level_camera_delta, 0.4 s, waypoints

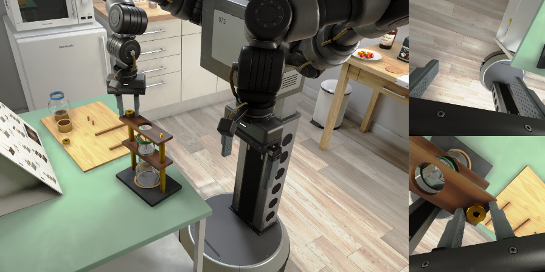R -212 568 941, 0 100 0, -100 0 -6, 37. L 104 440 537, 0 100 0, -61 0 80, 110. Base. Camera 820, 3 57 82, 100 -5 0

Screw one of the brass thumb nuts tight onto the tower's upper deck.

R500500500500390500500 L500500500 B500500499
